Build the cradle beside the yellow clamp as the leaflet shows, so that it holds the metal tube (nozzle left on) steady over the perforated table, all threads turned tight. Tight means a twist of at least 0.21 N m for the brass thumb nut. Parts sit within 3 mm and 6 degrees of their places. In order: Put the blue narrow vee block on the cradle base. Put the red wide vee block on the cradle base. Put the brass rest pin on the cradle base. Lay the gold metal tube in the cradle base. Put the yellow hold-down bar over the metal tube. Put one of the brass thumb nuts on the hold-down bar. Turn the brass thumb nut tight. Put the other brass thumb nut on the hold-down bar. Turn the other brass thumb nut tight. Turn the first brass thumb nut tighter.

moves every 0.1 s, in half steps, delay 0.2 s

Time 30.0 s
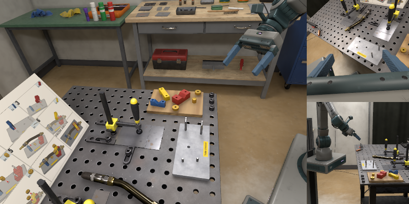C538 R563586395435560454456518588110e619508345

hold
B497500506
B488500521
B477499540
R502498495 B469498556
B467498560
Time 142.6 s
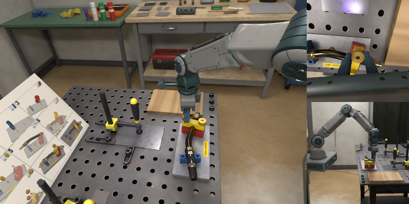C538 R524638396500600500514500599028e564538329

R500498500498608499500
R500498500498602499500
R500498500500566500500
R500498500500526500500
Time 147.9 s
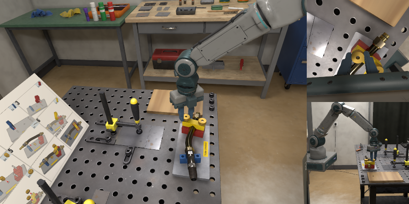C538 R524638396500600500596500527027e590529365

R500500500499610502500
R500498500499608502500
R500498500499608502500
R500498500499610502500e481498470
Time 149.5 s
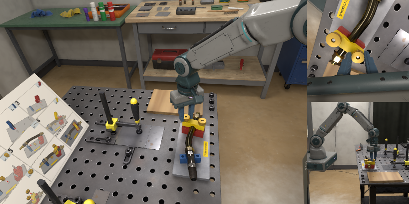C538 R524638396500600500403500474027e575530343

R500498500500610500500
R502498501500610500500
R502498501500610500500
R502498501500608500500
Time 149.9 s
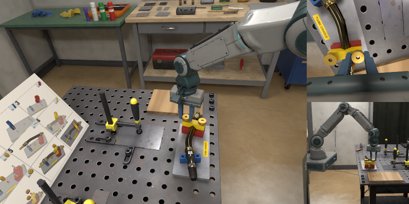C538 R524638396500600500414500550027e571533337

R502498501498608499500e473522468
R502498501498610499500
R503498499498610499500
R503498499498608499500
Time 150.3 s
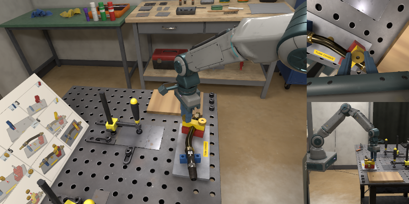C538 R524638396500600500474500597027e566536331

R503498499498608499500
R503498499498610499500
R503498499498610499500
R503498499498586499500
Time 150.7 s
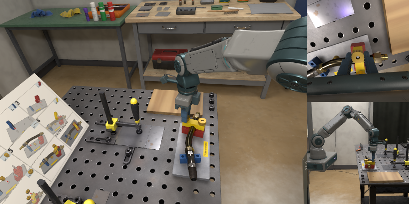C538 R524638396500600500542500591027e561541325

R503498499498544499500
hold
hold
R503498499500492500515e499502497
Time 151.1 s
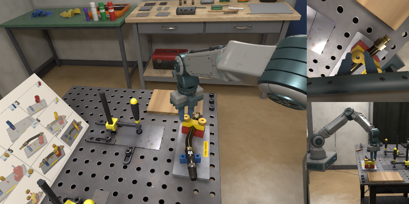C538 R524638397500600500590500544027e557546322

R503498499500456500500
R503498499500414500500
R500498500500392500500
R500498500500390500500
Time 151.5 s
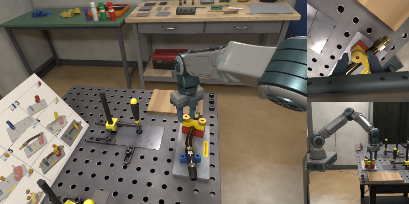C538 R524638397500600501588500547042e558545322

R500498500500390500500
R500498500502390501500
R499498502502390501500
R500500500502390501500
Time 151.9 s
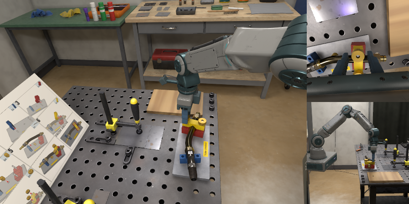C538 R524637396500600500522500597042e563539328

R500500500500390500500
R500500500500390500500e520486524
R500498500502390501500
R500500500503390499500
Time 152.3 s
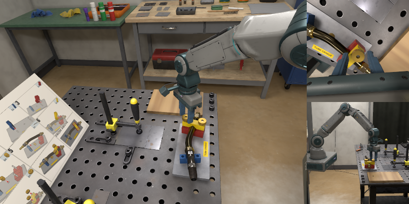C538 R524637396500600500446500584042e568534334

R500500500501390498500
R500500500500390500500
R500500500500390500500
R500498500500390500500
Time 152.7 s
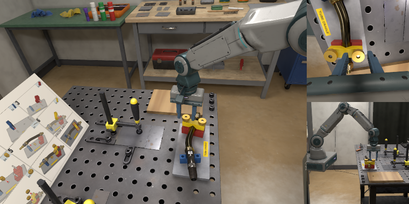C538 R524637396500600501405500530042e572531339

R500500500502392501500
R500500500502392501500
R502500501501390498500
R500500500501390498500
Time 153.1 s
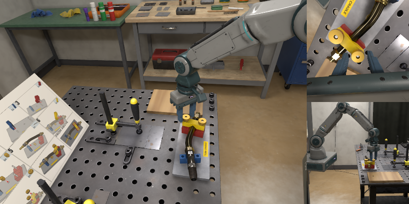C538 R524638396500600500417500445042e577529345

R500500500500390500500
R500500500500390500500
R499500502502390501500
R500500500502390501500
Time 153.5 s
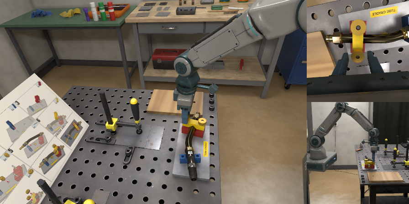C538 R524638396500600500472500404042e581528351

R500500500501390498500
R500502500501390498500e511500520
R500502500500390500500
R500500500502390501500
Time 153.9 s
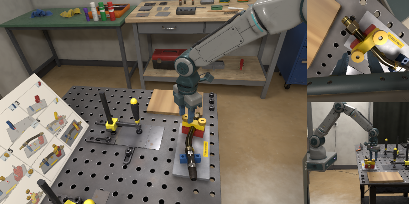C538 R524638396500600500557500418042e585528356

R502500501502390501500
R500502500501390498500
R500502500501392498500
R500502500500398500478
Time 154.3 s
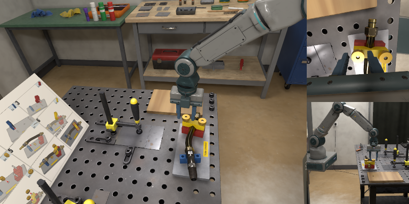C538 R524638396500600500596500474042e588528361

R500502500500426500500
hold
R500500500500530500500
R500500500499582502500
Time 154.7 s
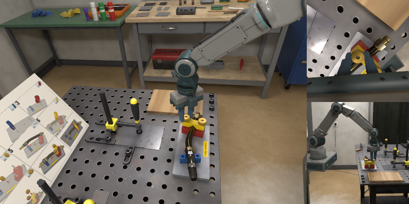C538 R524638396500600500587500550028e591529367

R500500500499606502490
R500500500499612502500
R500500500499612502500
R500500500499612502500
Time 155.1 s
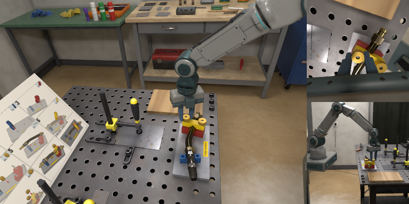C538 R524638396500600500600500509027e589528364

R500500500499610502500
R500500500499610502500e480498467
R500500500499612502500
R500500500500612500500
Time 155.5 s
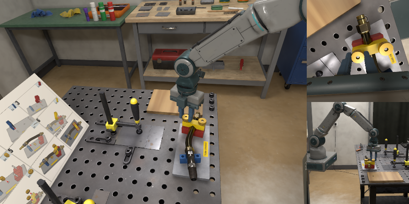C538 R524638396500600500575500434027e585528358

R500500500500610500500
R500500500497610501500
R500498500497612501500
R500498500498612499500
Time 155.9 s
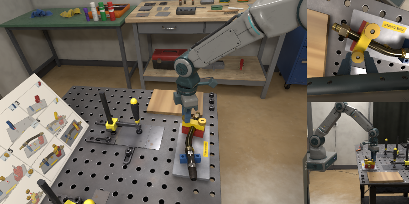C538 R524638396500600500505500400027e581528352

R500498500498612499500
R500498500499610502500
R500498500499610502500
R500498500499612502500
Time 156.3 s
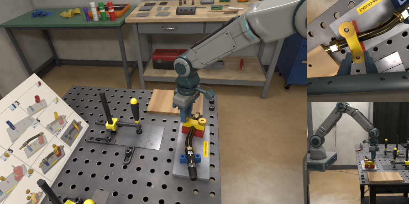C538 R524638396501600500432500427027e578529347

R500498500497612501500e477512468
R500498500497612501500
R500498500500612500500
R502498501500612500500
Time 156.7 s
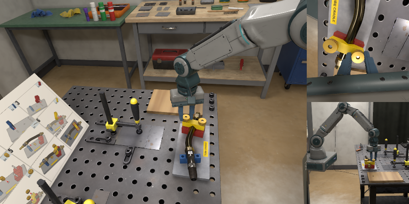C538 R524638396500600500401500489027e573531341

R502498501500610500500
R502498501500610500500
R502498501498612499500
R502498501498612499500
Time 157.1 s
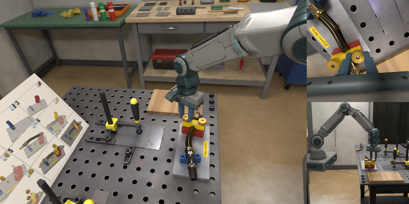C538 R524638396500600500429500571027e569534335

R503498499498610499500
R503498499500610500500e473526468
R503498499498612499500
R503498499498612499500
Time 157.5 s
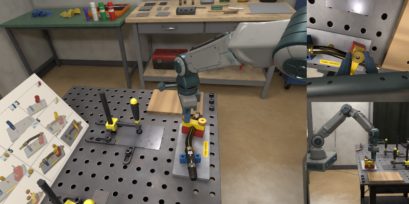C538 R524638396500600500502500600027e564538329

R503498499498612499500
R503498499498604499500
R503498499498566499500
R503498499500526500500
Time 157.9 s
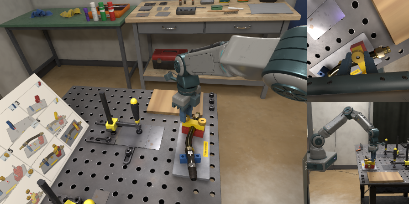C538 R524638397500600500573500568027e559544323

hold
hold
R503498499500492500515
R502496501500454500500
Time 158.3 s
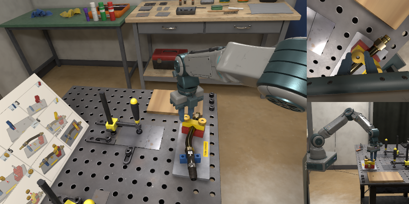C538 R524638397500600501590500543027e557546321

R500496500500412500500e516480518
R497496501500390500500
R498498499500386500500
R500498500502386501500
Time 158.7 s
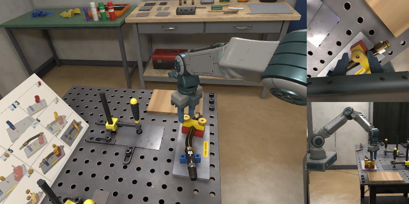C538 R524638397500600500572500569042e559544323

R500498500502386501500
R500498500502386501500
R499498502500386500500
R500500500500386500500
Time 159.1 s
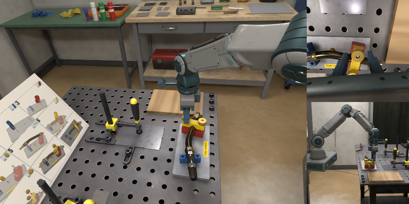C538 R524637396500600500509500600042e564538329

R500500500502386501500
R500500500502388501500
R500500500501388498500
R500500500501386498500
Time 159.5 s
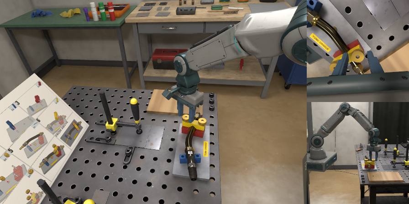C538 R524637396500600500426500567042e570533336

R500500500500386500500e518490523
R500498500500386500500
R500500500502386501500
R500500500502386501500
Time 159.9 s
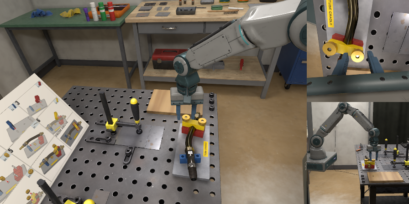C538 R524637396500600500400500492042e574531341

R502500501500386500500
R500500500501388498500
R500502500501388498500
R500500500502386501500
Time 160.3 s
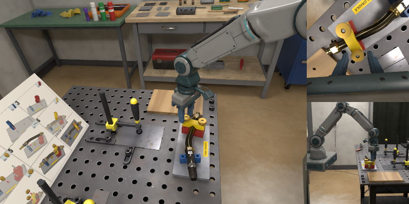C538 R524637396500600500431500428042e578529347

R499500502502386501500
R500500500500386500500
R500502500501386498500
R500502500501386498500
